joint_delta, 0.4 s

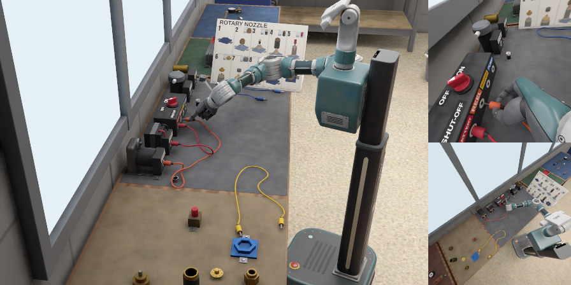R joints 80 1 -88 82 38 -96 171, 624 149 44, 57 43 -70, 29 -90 -31, 3, tips 15 34 124, 16 60 125, 7 45 63, -10 43 56, -22 42 51. Torso joints 615. Base. Camera -377 1872 1128, 39 -76 -52, -89 -46 0

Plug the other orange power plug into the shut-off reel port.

R508485495464508518491497t502511497i501489496m500500500r500499500l500500500
